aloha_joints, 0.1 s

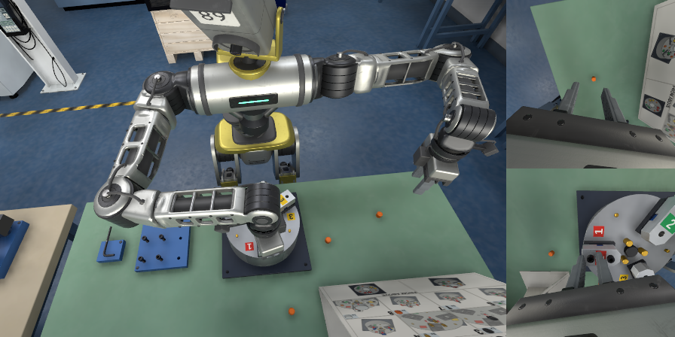R joints 82 16 -79 100 -97 100 159, 396 -10 146, 0 0 -100, -97 -23 0, 20. L joints 106 98 -96 126 -86 100 -82, 289 400 181, 0 0 -100, 93 -36 0, 42. Torso joints 394. Base. Camera 610 -21 757, -59 0 -81, 9 99 -6
[1.850, 1.703, -1.669, 2.201, -1.495, 1.741, -1.436, 0.38, 1.423, 0.288, -1.382, 1.745, -1.686, 1.742, 2.775, 0.18, 0.394, 0.000, 0.000, 0.000]

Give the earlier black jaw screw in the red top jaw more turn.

[1.851, 1.703, -1.669, 2.202, -1.495, 1.740, -1.436, 0.38, 1.429, 0.288, -1.383, 1.746, -1.681, 1.742, 2.684, 0.23, 0.394, 0.000, 0.000, 0.000]
